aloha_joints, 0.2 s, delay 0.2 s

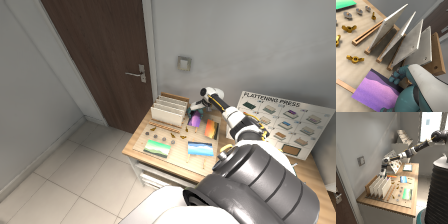R joints 10 55 65 79 -66 -56, 388 -585 35, -9 -5 -99, 87 48 -11, 61, tips 15 9 124, 24 83 125, 6 87 126, -10 41 58, -21 41 53. Torso joints 424. Base. Head -40 46. Camera 54 -58 707, 53 -44 -72, -64 -77 0
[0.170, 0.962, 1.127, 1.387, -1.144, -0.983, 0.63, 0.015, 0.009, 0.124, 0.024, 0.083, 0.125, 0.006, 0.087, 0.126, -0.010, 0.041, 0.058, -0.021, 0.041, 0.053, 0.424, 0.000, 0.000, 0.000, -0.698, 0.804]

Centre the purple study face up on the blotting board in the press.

[0.153, 0.986, 1.159, 1.404, -1.145, -0.957, 0.48, 0.015, 0.015, 0.124, 0.024, 0.083, 0.125, 0.006, 0.082, 0.125, -0.010, 0.041, 0.059, -0.021, 0.041, 0.053, 0.424, 0.000, 0.000, 0.001, -0.698, 0.804]
